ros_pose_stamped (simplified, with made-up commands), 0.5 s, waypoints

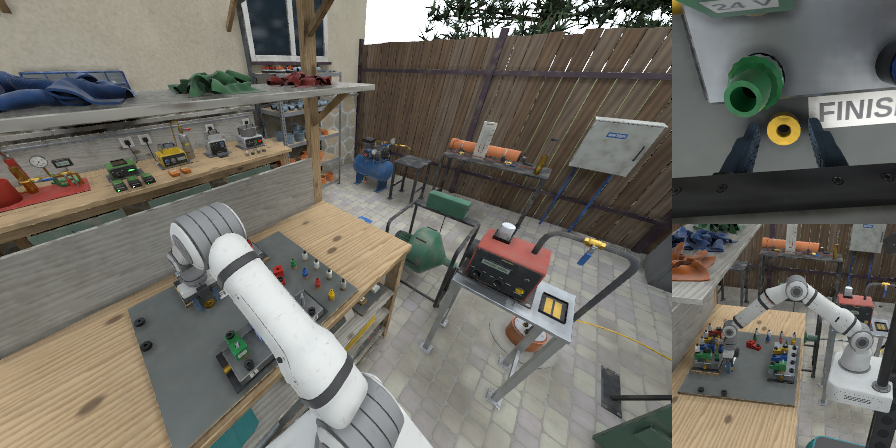R 662 168 29, 1 0 -100, 16 -99 0, 50. Base. Camera -6 98 728, 65 -49 -58, -60 -80 0
pose: {position: {x: 0.6624, y: 0.1680, z: 0.0295}, orientation: {x: -0.997, y: -0.082, z: -0.003, w: 0.000}}
gripper: {position: 0.0501}
base: {forward: 0.0000, left: 0.0000, turn_left: 0.000}

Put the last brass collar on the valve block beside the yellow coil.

pose: {position: {x: 0.6625, y: 0.1681, z: 0.0293}, orientation: {x: -0.997, y: -0.082, z: -0.003, w: 0.000}}
gripper: {position: 0.0231}
base: {forward: 0.0002, left: 0.0000, turn_left: 0.000}
